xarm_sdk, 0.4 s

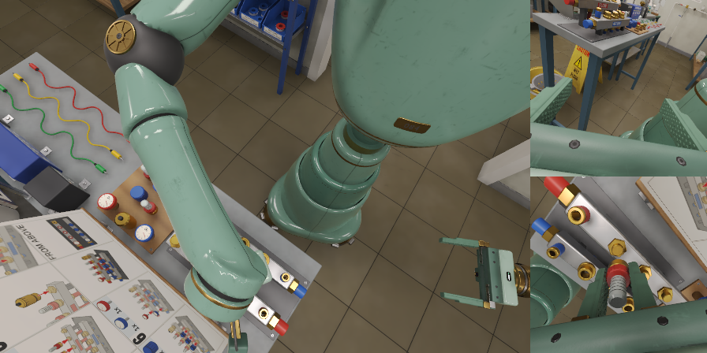R 481 -236 141, 0 1 -100, 60 -80 0, 26. L 326 214 54, 7 -97 -21, -99 -8 6, 110. Base. Camera 485 -210 673, -38 -5 -92, -26 96 6
right.set_servo_cartesian([481.2, -235.9, 140.7, -179.9, -0.4, 36.9])
right.set_gripper_position(199)
left.set_servo_cartesian([326.4, 214.4, 54.3, 164.1, -77.1, -69.8])
left.set_gripper_position(850)
base.move(0.0, 0.0, 0.0)

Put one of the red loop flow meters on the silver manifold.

right.set_servo_cartesian([498.3, -226.2, 128.7, -180.3, -1.0, 36.9])
right.set_gripper_position(0)
left.set_servo_cartesian([326.4, 214.6, 54.2, 164.1, -77.1, -69.8])
